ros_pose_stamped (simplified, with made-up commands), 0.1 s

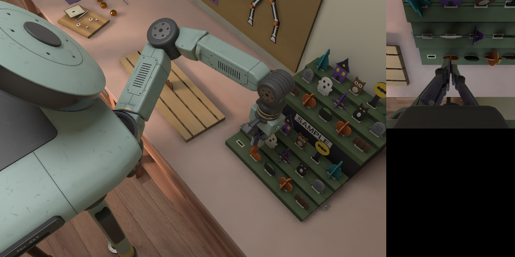R 593 -192 924, 0 0 -100, -6 -100 0, 2. Base. Camera 73 -475 1800, 37 42 -83, 75 -66 1
pose: {position: {x: 0.5929, y: -0.1919, z: 0.9235}, orientation: {x: -1.000, y: 0.030, z: -0.002, w: 0.000}}
gripper: {position: 0.0022}
base: {forward: 0.0000, left: 0.0000, turn_left: 0.000}

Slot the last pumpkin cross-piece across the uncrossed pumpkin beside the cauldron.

pose: {position: {x: 0.5930, y: -0.1920, z: 0.9144}, orientation: {x: -1.000, y: 0.029, z: -0.002, w: 0.001}}
gripper: {position: 0.0005}
base: {forward: 0.0001, left: 0.0000, turn_left: 0.000}
